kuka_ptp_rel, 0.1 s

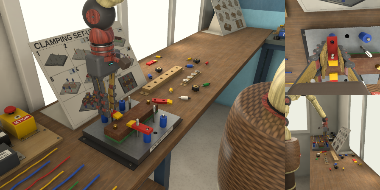R joints -29 12 37 95 0 35 23, 487 256 84, 0 0 -100, 10 -99 0, 23. Torso joints 263. Base. Camera 7 630 460, 59 -65 -49, -75 -67 -1

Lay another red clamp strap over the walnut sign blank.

PTP_REL {A1 -0.08, A2 0.26, A3 0.16, A4 -0.10, A5 0.00, A6 -0.32, A7 0.08}
GRIP(12.3)
